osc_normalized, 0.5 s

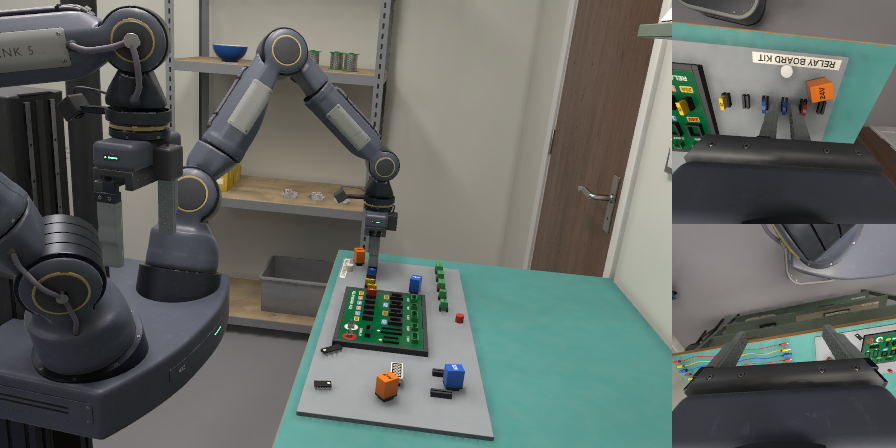R 219 -260 282, 0 0 -100, 0 100 0, 110. L 404 416 42, 0 0 -100, -10 99 0, 16. Base. Camera 571 -862 526, -19 93 -30, 97 22 7

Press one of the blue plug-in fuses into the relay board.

[0.002, 0.001, 0.000, 0.000, 0.000, 0.000, -1.00, -0.002, -0.001, -0.044, 0.000, 0.000, 0.000, 1.00, 0.000, 0.000, 0.000]
